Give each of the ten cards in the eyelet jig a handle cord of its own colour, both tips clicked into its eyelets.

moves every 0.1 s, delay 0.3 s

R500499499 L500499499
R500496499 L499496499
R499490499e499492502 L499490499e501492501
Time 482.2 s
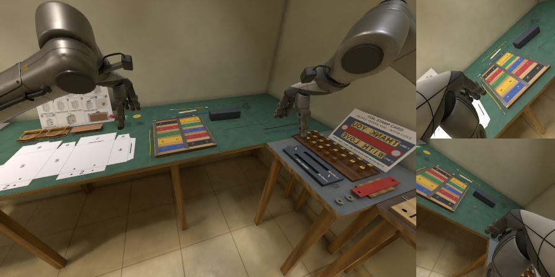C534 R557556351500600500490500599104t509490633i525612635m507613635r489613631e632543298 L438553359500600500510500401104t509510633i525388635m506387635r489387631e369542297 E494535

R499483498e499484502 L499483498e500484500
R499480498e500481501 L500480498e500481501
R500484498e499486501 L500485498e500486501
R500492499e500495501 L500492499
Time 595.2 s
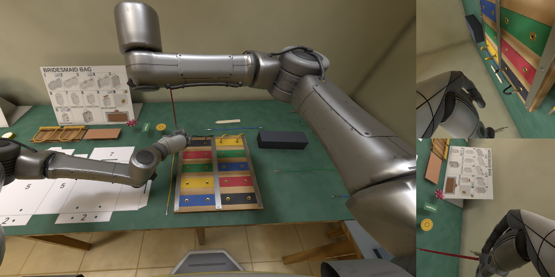C548 R462565374538581546423500564000t518543623i519559624m507549568r489547560e549544337 L464625366479538590403500477023t515477622i517423624m506453580r489456571e371576299 E498549

Rt501511495
Rt500511495
Rt500511495
Rt500511495
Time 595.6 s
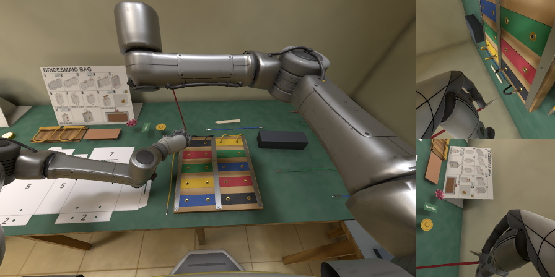C548 R462565374538581546423500564000t518543623i519559624m507549568r489547560e549544337 L464625366479538590403500477023t515477622i517423624m506453580r489456571e371576299 E498549

Rt500511495
Rt500511495
Rt500511495
Rt500510495
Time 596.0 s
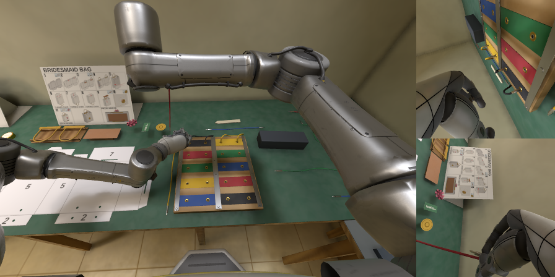C548 R462565374538581546423500564000t518543623i519559624m507549568r489547560e549544337 L464625366479538590403500477023t515477622i517423624m506453580r489456571e371576299 E498549

Rt500510495
Rt500511495
Rt500511495
Rt500511495
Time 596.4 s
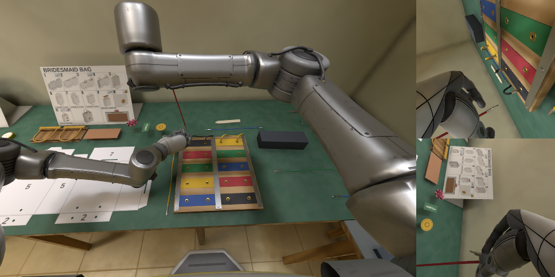C548 R462565374538581546423500564000t518543623i519558624m507549568r489547560e549544337 L464625366479538590403500477023t515477622i517423624m506453580r489456571e371576299 E498549

Rt500511495
Rt500511495
Rt500511495i502490494
Rt500511495
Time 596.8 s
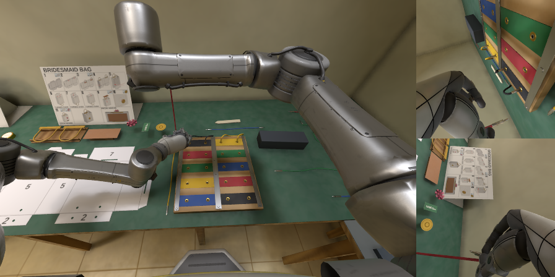C548 R462565374538581546423500564000t518543623i519558624m507549568r489547560e549544337 L464625366479538590403500477023t515477622i517423624m506453580r489456571e371576299 E498549

Rt500511495
Rt500510496
Rt500510496
Rt500511496
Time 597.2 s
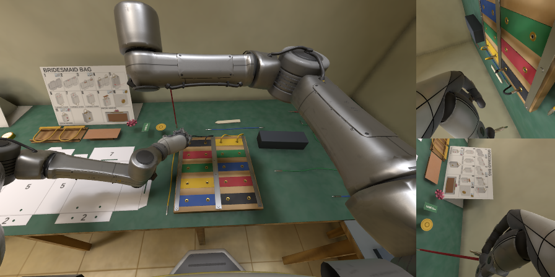C548 R462565374538581546423500564000t518543623i519558624m507549568r489547560e549544337 L464625366479538590403500477023t515477622i517423624m506453580r489456571e371576299 E498549

Rt500511495
Rt500511495
Rt500511495
Rt500511495
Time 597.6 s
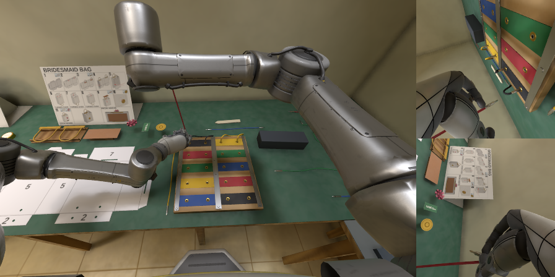C548 R462565374538581546423500564000t518543623i519558624m507549568r489547560e549544337 L464625366479538590403500477023t515477622i517423624m506453580r489456571e371576299 E498549

Rt500511495
Rt500511495
Rt500511495
Rt500511495
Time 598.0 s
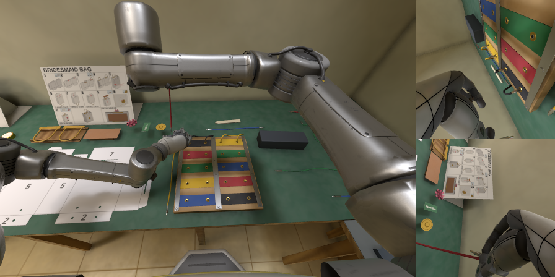C548 R462565374538581546423500564000t518543623i519558624m507549568r489547560e549544337 L464625366479538590403500477023t515477622i517423624m506453580r489456571e371576299 E498549

Rt500511495
Rt500511495
Rt500511495
Rt500511495
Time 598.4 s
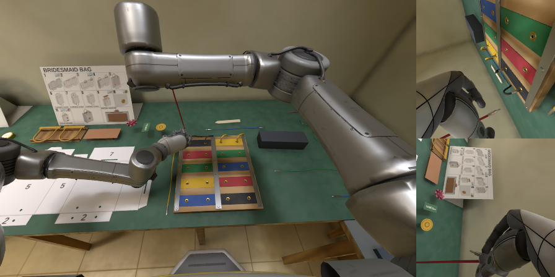C548 R462565374538581546423500564000t518543623i519558624m507549568r489547560e549544337 L464625366479538590403500477023t515477622i517423624m506453580r489456571e371576299 E498549

Rt500511495
Rt500511495
Rt500511495
Rt500511495
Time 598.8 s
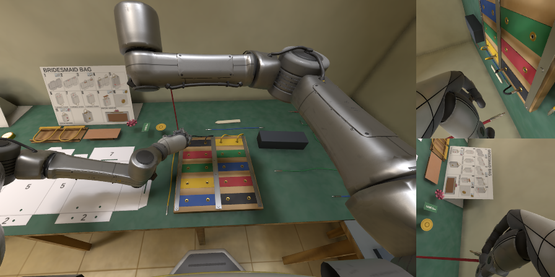C548 R462565374538581546423500564000t518543623i519558624m507549568r489547560e549544337 L464625366479538590403500477023t515477622i517423624m506453580r489456571e371576299 E498549

Rt500511495
Rt500511495
Rt500511495
Rt500511495
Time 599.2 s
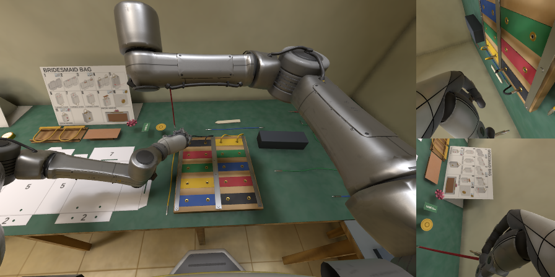C548 R462565374538581546423500564000t518543623i519558624m507549568r489547560e549544337 L464625366479538590403500477023t515477622i517423624m506453580r489456571e371576299 E498549

Rt500511495
Rt500511495
Rt500511495
Rt500511495
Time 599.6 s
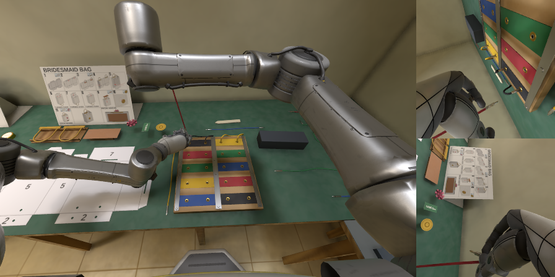C548 R462565374538581546423500564000t518543623i519558624m507549568r489547560e549544337 L464625366479538590403500477023t515477622i517423624m506453580r489456571e371576299 E498549

Rt500511495
Rt500511495
Rt500511495
Rt500511495
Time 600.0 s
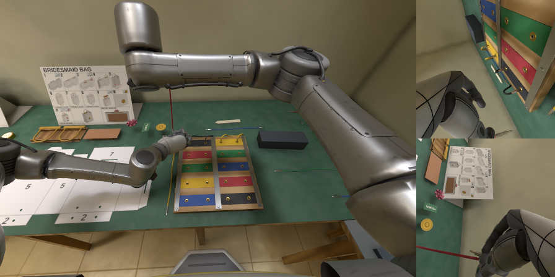C548 R462565374538581546423500564000t518543623i519558624m507549568r489547560e549544337 L464625366479538590403500477023t515477622i517423624m506453580r489456571e371576299 E498549

Rt500511495
Rt500511495
Rt500511495
Rt500511495
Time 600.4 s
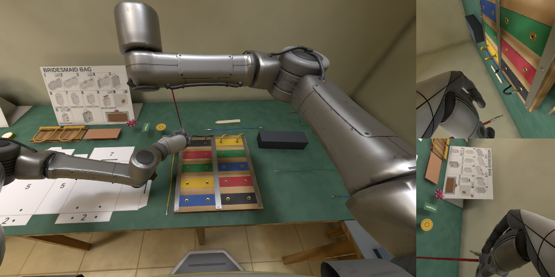C548 R462565374538581546423500564000t518543623i519558624m507549568r489547560e549544337 L464625366479538590403500477023t515477622i517423624m506453580r489456571e371576299 E498549

Rt500511495
Rt500511495
Rt500511495
Rt500511495
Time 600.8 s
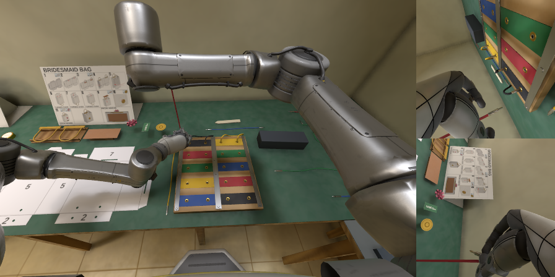C548 R462565374538581546423500564000t518543623i519558624m507549568r489547560e549544337 L464625366479538590403500477023t515477622i517423624m506453580r489456571e371576299 E498549

Rt500511495
Rt500511495
Rt500511495
Rt500511495
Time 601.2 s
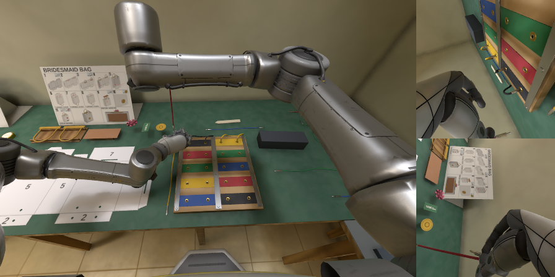C548 R462565374538581546423500564000t518543623i519558624m507549568r489547560e549544337 L464625366479538590403500477023t515477622i517423624m506453580r489456571e371576299 E498549

Rt500511495
Rt500511495
Rt500511495
Rt500511495
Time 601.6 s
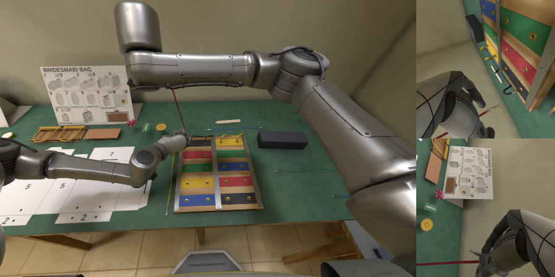C548 R462565374538581546423500564000t518543623i519558624m507549568r489547560e549544337 L464625366479538590403500477023t515477622i517423624m506453580r489456571e371576299 E498549

Rt500511495
Rt500511495
Rt500511495
Rt500511495
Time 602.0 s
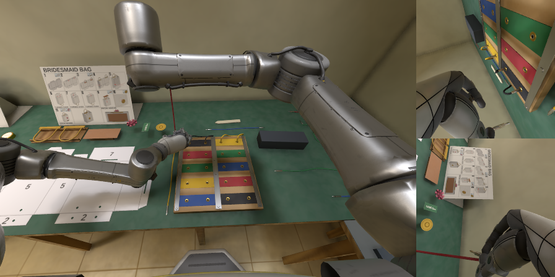C548 R462565374538581546423500564000t518543623i519558624m507549568r489547560e549544337 L464625366479538590403500477023t515477622i517423624m506453580r489456571e371576299 E498549

Rt500511495
Rt500511495
Rt500511495
Rt500511495
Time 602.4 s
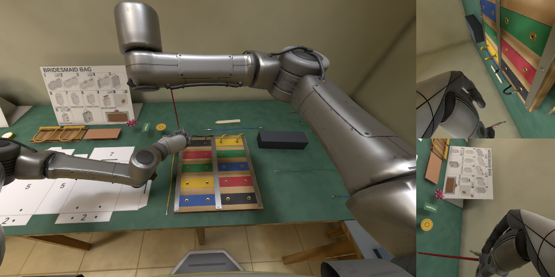C548 R462565374538581546423500564000t518543623i519558624m507549568r489547560e549544337 L464625366479538590403500477023t515477622i517423624m506453580r489456571e371576299 E498549

Rt500511495
Rt500511495
Rt500511495
Rt500511495
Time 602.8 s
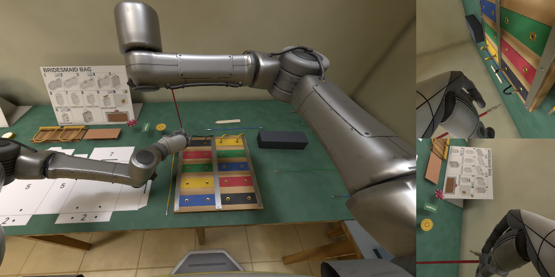C548 R462565374538581546423500564000t518543623i519558624m507549568r489547560e549544337 L464625366479538590403500477023t515477622i517423624m506453580r489456571e371576299 E498549

Rt500511495
Rt500511495
Rt500511495
Rt500511495
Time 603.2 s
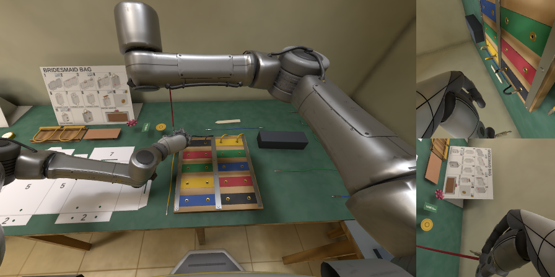C548 R462565374538581546423500564000t518543623i519558624m507549568r489547560e549544337 L464625366479538590403500477023t515477622i517423624m506453580r489456571e371576299 E498549

Rt500511495
Rt500511495
Rt500511495
Rt500511495
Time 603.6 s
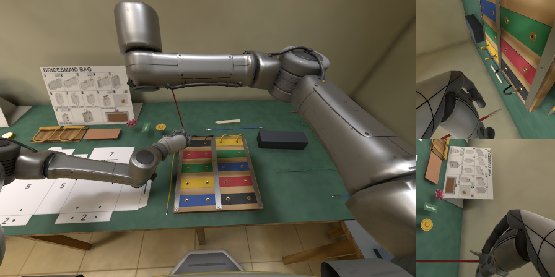C548 R462565374538581546423500564000t518543623i519558624m507549568r489547560e549544337 L464625366479538590403500477023t515477622i517423624m506453580r489456571e371576299 E498549

Rt500511495
Rt500511495
Rt500511495
Rt500511495
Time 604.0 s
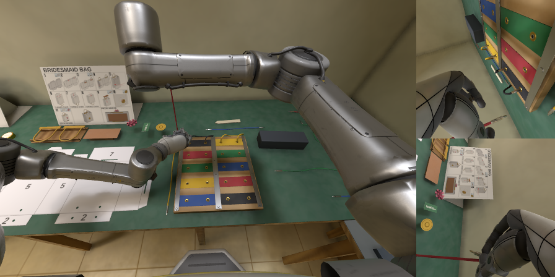C548 R462565374538581546423500564000t518543623i519558624m507549568r489547560e549544337 L464625366479538590403500477023t515477622i517423624m506453580r489456571e371576299 E498549

Rt500511495
Rt500511495
Rt500511495
Rt500511495
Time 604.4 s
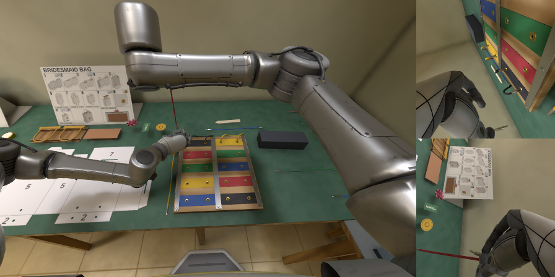C548 R462565374538581546423500564000t518543623i519558624m507549568r489547560e549544337 L464625366479538590403500477023t515477622i517423624m506453580r489456571e371576299 E498549

Rt500511495
Rt500511495
Rt500511495
Rt500511495
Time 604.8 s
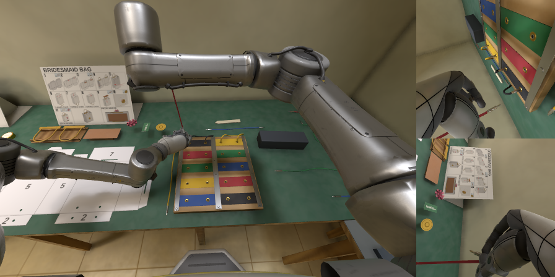C548 R462565374538581546423500564000t518543623i519558624m507549568r489547560e549544337 L464625366479538590403500477023t515477622i517423624m506453580r489456571e371576299 E498549

Rt500511495
Rt500511495
Rt500511495
Rt500511495
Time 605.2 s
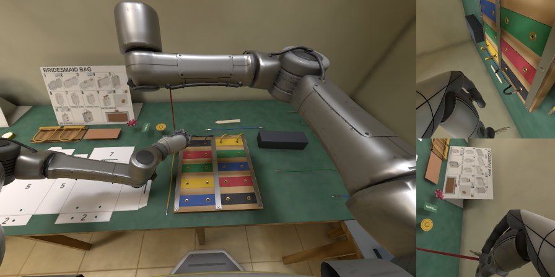C548 R462565374538581546423500564000t518543623i519558624m507549568r489547560e549544337 L464625366479538590403500477023t515477622i517423624m506453580r489456571e371576299 E498549

Rt500511495
Rt500511495
Rt500511495
Rt500511495
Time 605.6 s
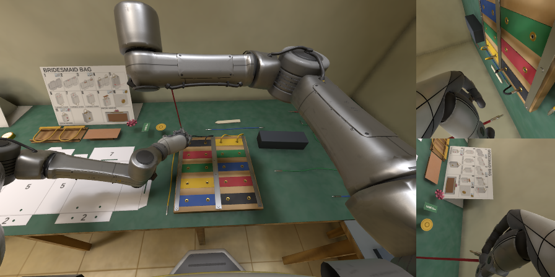C548 R462565374538581546423500564000t518543623i519558624m507549568r489547560e549544337 L464625366479538590403500477023t515477622i517423624m506453580r489456571e371576299 E498549

Rt500511495i502491495
Rt500511495
Rt500511495
Rt500511495
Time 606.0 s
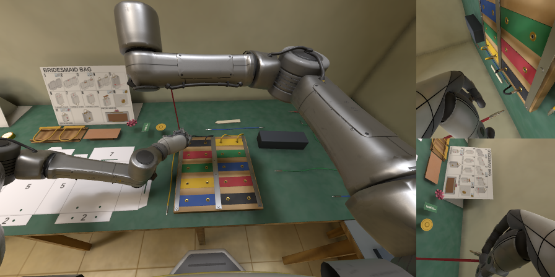C548 R462565374538581546423500564000t518543623i519558624m507549568r489547560e549544337 L464625366479538590403500477023t515477622i517423624m506453580r489456571e371576299 E498549

Rt500511495
Rt500511495
Rt500511495
Rt500511495
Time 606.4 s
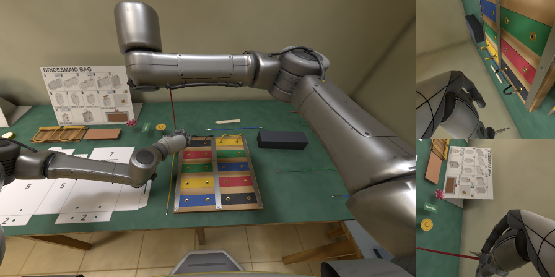C548 R462565374538581546423500564000t518543623i520558624m507549568r489547560e549544337 L464625366479538590403500477023t515477622i517423624m506453580r489456571e371576299 E498549

Rt500511495
Rt500511495
Rt500511495
Rt500511495
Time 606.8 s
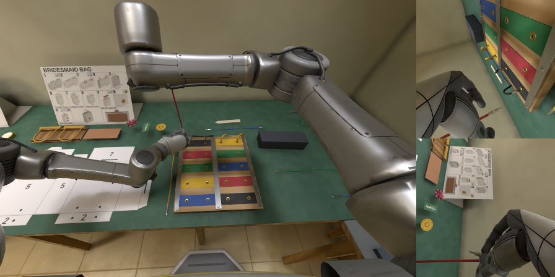C548 R462565374538581546423500564000t518543623i520558624m507549568r489547560e549544337 L464625366479538590403500477023t515477622i517423624m506453580r489456571e371576299 E498549

Rt500511495
Rt500511495
Rt500511495
Rt500511495
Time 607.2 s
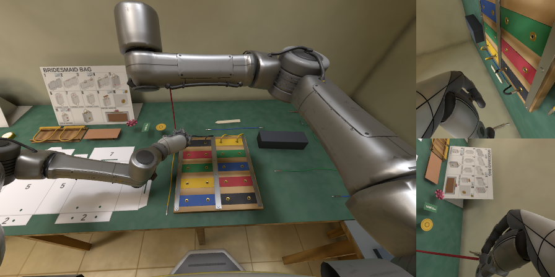C548 R462565374538581546423500564000t518543623i520558624m507549568r489547560e549544337 L464625366479538590403500477023t515477622i517423624m506453580r489456571e371576299 E498549

Rt500511495
Rt500511495
Rt500511495
Rt500511495
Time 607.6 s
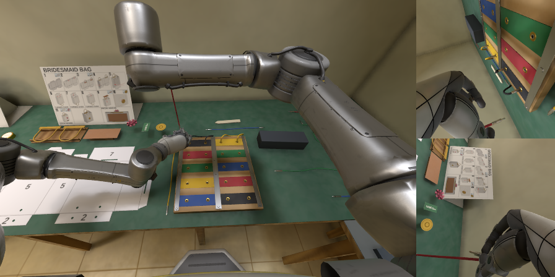C548 R462565374538581546423500564000t518543623i520558624m507549568r489547560e549544337 L464625366479538590403500477023t515477622i517423624m506453580r489456571e371576299 E498549

Rt500511495
Rt500511495
Rt500511495
Rt500511495
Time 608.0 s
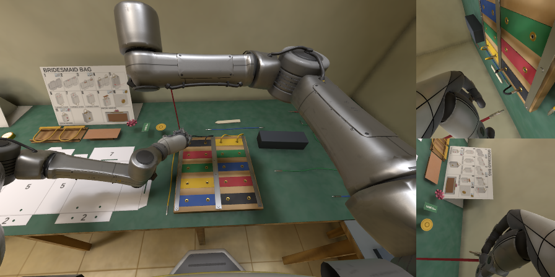C548 R462565374538581546423500564000t518543623i520558624m507549568r489547560e549544337 L464625366479538590403500477023t515477622i517423624m506453580r489456571e371576299 E498549

Rt500511495
Rt500511495
Rt500511495
Rt500511495
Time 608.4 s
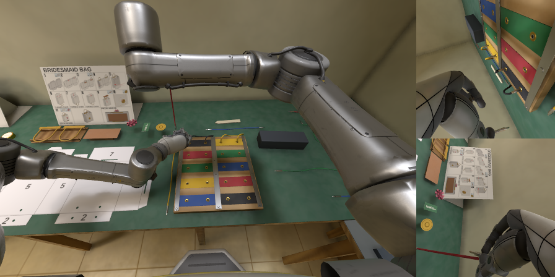C548 R462565374538581546423500564000t518543623i520558624m507549568r489547560e549544337 L464625366479538590403500477023t515477622i517423624m506453580r489456571e371576299 E498549

Rt500511495
Rt500511495
Rt500511495
Rt500511495
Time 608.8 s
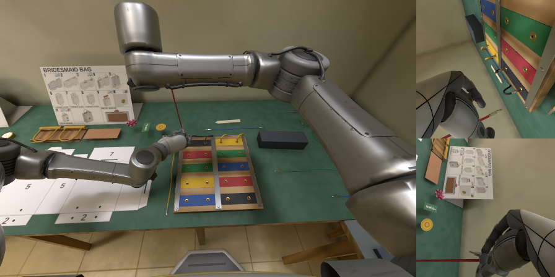C548 R462565374538581546423500564000t518543623i520558624m507549568r489547560e549544337 L464625366479538590403500477023t515477622i517423624m506453580r489456571e371576299 E498549

Rt500511495
Rt500511495
Rt500511495
Rt500511495
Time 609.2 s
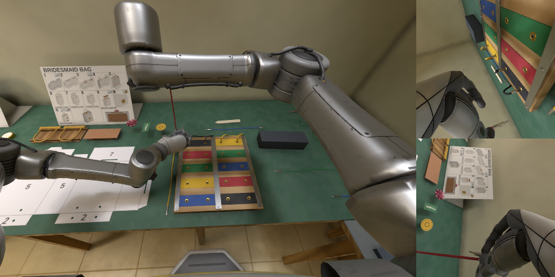C548 R462565374538581546423500564000t518543623i520558624m507549568r489547560e549544337 L464625366479538590403500477023t515477622i517423624m506453580r489456571e371576299 E498549

Rt500511495
Rt500511495
Rt500511495
Rt500511495
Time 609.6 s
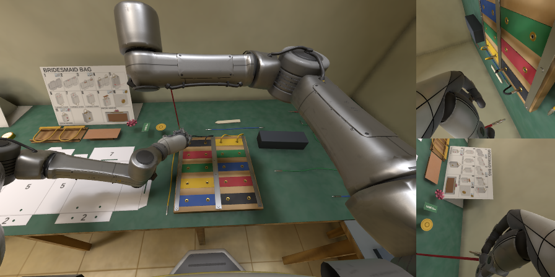C548 R462565374538581546423500564000t518543623i520558624m507549568r489547560e549544337 L464625366479538590403500477023t515477622i517423624m506453580r489456571e371576299 E498549

Rt500511495
Rt500511495
Rt500511495
Rt500511495
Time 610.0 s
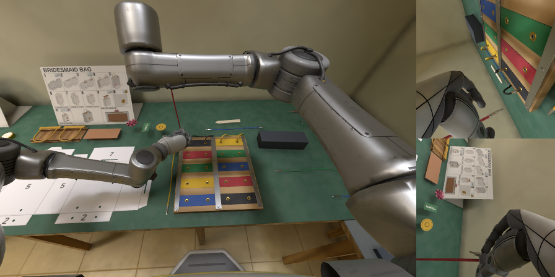C548 R462565374538581546423500564000t518543623i520558624m507549568r489547560e549544337 L464625366479538590403500477023t515477622i517423624m506453580r489456571e371576299 E498549

Rt500511495
Rt500511495
Rt500511495
Rt501511495
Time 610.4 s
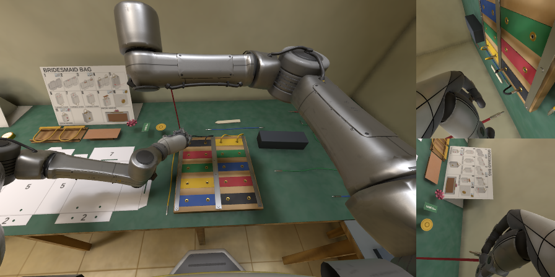C548 R462565374538581546423500564000t518543623i520558624m507549568r489547560e549544337 L464625366479538590403500477023t515477622i517423624m506453580r489456571e371576299 E498549

Rt501511495
Rt501511495
Rt501511495
Rt501511495
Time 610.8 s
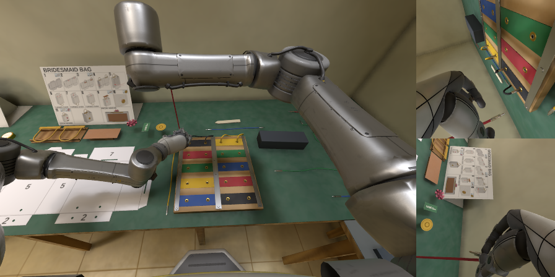C548 R462565374538581546423500564000t518543623i520558624m507549568r489547560e549544337 L464625366479538590403500477023t515477622i517423624m506453580r489456571e371576299 E498549

Rt501511495
Rt501511495
Rt501511495
Rt501511495
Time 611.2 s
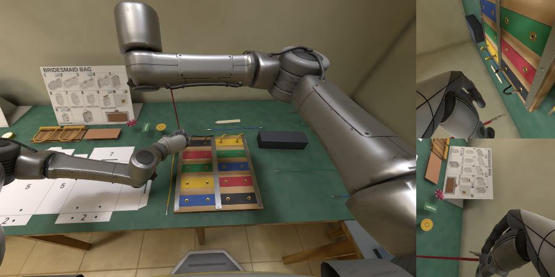C548 R462565374538581546423500564000t518543623i520558624m507549568r489547560e549544337 L464625366479538590403500477023t515477622i517423624m506453580r489456571e371576299 E498549

Rt501511495 Lt500499500i500501500
Rt501511495 L503501504t501496500i501504500
Rt501511495 L504504512500500499500t501495500i501505500
Rt501511495 L504505519t501495500i501505500
Rt501511495 L503505521500500498500t501495500i500505500
